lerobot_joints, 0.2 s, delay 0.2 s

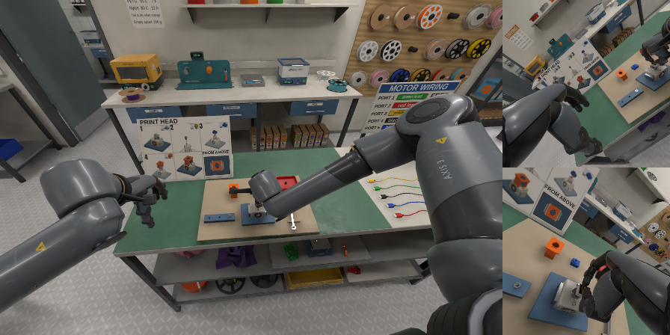R joints 92 56 -122 115 37 -58 125, 574 -148 103, 1 2 -100, 94 -34 0, 0, tips 17 33 108, 25 54 110, 6 44 64, -13 42 58. L joints 26 63 -30 142 42 -87 57, 482 157 263, 0 0 -100, -99 15 0, 69, tips 17 -4 124, 27 -89 125, 6 -90 125, -13 -40 66. Torso joints 757. Camera 132 -19 668, 73 -17 -66, -22 -98 0
{"right_j1.pos": 91.9, "right_j2.pos": 56.2, "right_j3.pos": -121.7, "right_j4.pos": 114.9, "right_j5.pos": 36.9, "right_j6.pos": -57.9, "right_j7.pos": 125.2, "right_grip.pos": 0, "right_thumb_x.pos": 16.8, "right_thumb_y.pos": 33.4, "right_thumb_z.pos": 107.7, "right_index_x.pos": 24.6, "right_index_y.pos": 54.1, "right_index_z.pos": 109.7, "right_middle_x.pos": 5.6, "right_middle_y.pos": 43.9, "right_middle_z.pos": 64.3, "right_ring_x.pos": -13.4, "right_ring_y.pos": 41.6, "right_ring_z.pos": 57.5, "left_j1.pos": 26.3, "left_j2.pos": 63.2, "left_j3.pos": -29.7, "left_j4.pos": 142.4, "left_j5.pos": 42.0, "left_j6.pos": -86.9, "left_j7.pos": 57.4, "left_grip.pos": 71, "left_thumb_x.pos": 17.2, "left_thumb_y.pos": -4.3, "left_thumb_z.pos": 123.8, "left_index_x.pos": 27.4, "left_index_y.pos": -89.0, "left_index_z.pos": 124.9, "left_middle_x.pos": 5.6, "left_middle_y.pos": -89.6, "left_middle_z.pos": 125.0, "left_ring_x.pos": -13.1, "left_ring_y.pos": -39.9, "left_ring_z.pos": 66.5, "t1.pos": 756.9}

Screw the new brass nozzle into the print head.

{"right_j1.pos": 87.6, "right_j2.pos": 41.9, "right_j3.pos": -108.2, "right_j4.pos": 101.5, "right_j5.pos": 69.6, "right_j6.pos": -87.3, "right_j7.pos": 155.2, "right_grip.pos": 0, "right_thumb_x.pos": 18.9, "right_thumb_y.pos": 43.5, "right_thumb_z.pos": 102.7, "right_index_x.pos": 23.5, "right_index_y.pos": 45.1, "right_index_z.pos": 103.7, "right_middle_x.pos": 5.6, "right_middle_y.pos": 44.9, "right_middle_z.pos": 63.5, "right_ring_x.pos": -13.4, "right_ring_y.pos": 42.6, "right_ring_z.pos": 56.6, "left_j1.pos": 26.1, "left_j2.pos": 63.2, "left_j3.pos": -30.0, "left_j4.pos": 142.4, "left_j5.pos": 41.6, "left_j6.pos": -86.6, "left_j7.pos": 57.5, "left_grip.pos": 71, "left_thumb_x.pos": 17.2, "left_thumb_y.pos": -3.5, "left_thumb_z.pos": 123.8, "left_index_x.pos": 27.7, "left_index_y.pos": -88.8, "left_index_z.pos": 124.9, "left_middle_x.pos": 5.6, "left_middle_y.pos": -89.9, "left_middle_z.pos": 125.0, "left_ring_x.pos": -13.2, "left_ring_y.pos": -40.3, "left_ring_z.pos": 66.2, "t1.pos": 759.1}
